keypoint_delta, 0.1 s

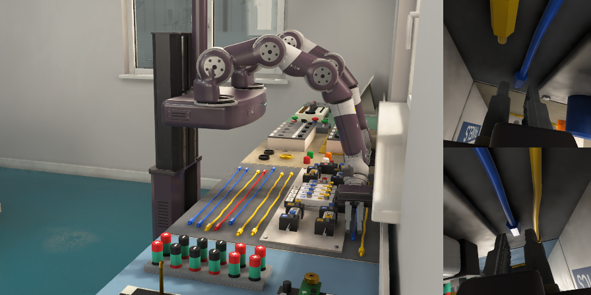R 367 529 1252, -17 73 -66, 95 -7 -32, 19. L 552 528 1813, 27 73 63, -95 9 31, 19. Base. Camera 559, 0 23 97, 100 0 0

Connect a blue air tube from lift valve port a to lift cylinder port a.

R500507500500500501500500501 L500507500500501501500500500 B500500500
